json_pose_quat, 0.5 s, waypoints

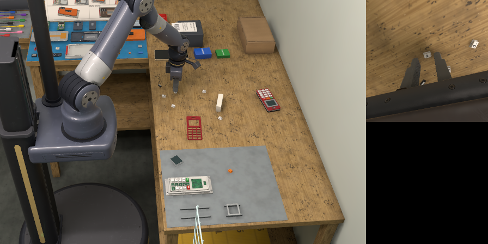R 428 285 32, -1 0 -100, -16 -99 0, 29. Base. Camera 223 -1339 1410, 11 71 -70, 99 -11 4
{"arm": {"position": [0.428, 0.285, 0.032], "rotation": [0.000, 0.997, -0.082, -0.003], "gripper": 0.029}, "base": [0.000, 0.000, 0.000]}

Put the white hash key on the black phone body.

{"arm": {"position": [0.426, 0.285, 0.018], "gripper": 0.020}, "base": [0.000, 0.000, -0.001]}
